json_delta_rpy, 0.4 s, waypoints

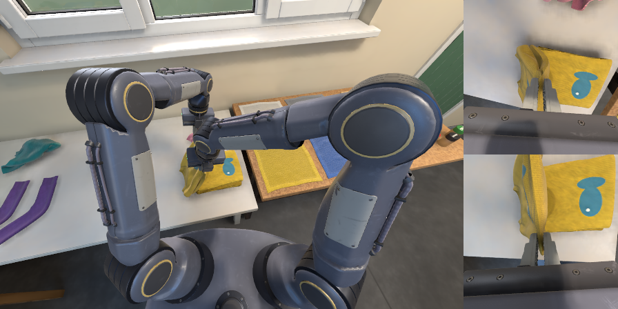R 362 122 188, 17 24 -96, 28 -94 -18, 8. L 501 164 187, -15 14 -98, 28 -94 -18, 8. Base. Head 3 55. Camera 45 4 727, 57 3 -82, 5 -100 0

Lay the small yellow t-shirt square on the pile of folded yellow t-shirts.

{"right": {"position": {"x": 29.8, "y": -106.9, "z": -89.7}, "rotation": {"roll": 17.7, "pitch": 5.4, "yaw": -0.8}, "grip": 0.06}, "left": {"position": {"x": 31.2, "y": -109.5, "z": -89.7}, "rotation": {"roll": 17.8, "pitch": 5.2, "yaw": -0.8}}}
